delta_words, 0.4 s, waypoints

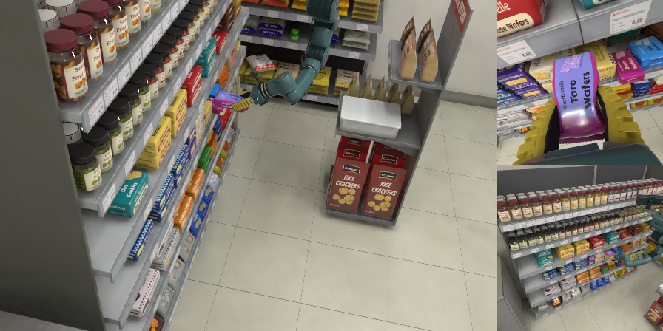R 24 1169 1772, -80 58 17, 21 0 98, 55. Base. Camera 2039, 4 65 76, 100 -6 0

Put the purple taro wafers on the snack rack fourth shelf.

R left 11 up 59 near 86 tipaway 0 close 2
